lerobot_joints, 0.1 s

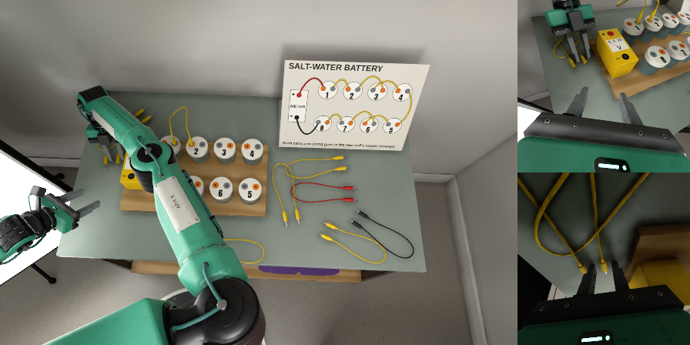R joints 72 -3 -88 18 -81 94 39, 699 -67 19, -43 15 -89, -33 -94 0, 29. L joints 56 42 -80 116 -134 41 21, 546 28 109, 40 -64 -66, -85 -53 0, 55. Torso joints 641. Base. Camera 66 -291 1062, 34 -16 -93, -42 -91 1
{"right_j1.pos": 71.6, "right_j2.pos": -2.9, "right_j3.pos": -87.8, "right_j4.pos": 17.5, "right_j5.pos": -81.4, "right_j6.pos": 94.4, "right_j7.pos": 38.8, "right_grip.pos": 26, "left_j1.pos": 55.8, "left_j2.pos": 42.4, "left_j3.pos": -80.5, "left_j4.pos": 115.9, "left_j5.pos": -134.4, "left_j6.pos": 41.3, "left_j7.pos": 21.1, "left_grip.pos": 50, "t1.pos": 640.6, "forward.pos": 0.0, "left.pos": 0.0, "turn_left.pos": 0.0}

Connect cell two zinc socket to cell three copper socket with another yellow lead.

{"right_j1.pos": 71.4, "right_j2.pos": -4.7, "right_j3.pos": -88.0, "right_j4.pos": 13.8, "right_j5.pos": -81.6, "right_j6.pos": 94.2, "right_j7.pos": 36.8, "right_grip.pos": 26, "left_j1.pos": 55.8, "left_j2.pos": 42.4, "left_j3.pos": -80.5, "left_j4.pos": 115.8, "left_j5.pos": -134.4, "left_j6.pos": 41.2, "left_j7.pos": 21.1, "left_grip.pos": 50, "t1.pos": 640.6, "forward.pos": 0.0, "left.pos": 0.0, "turn_left.pos": 0.0}
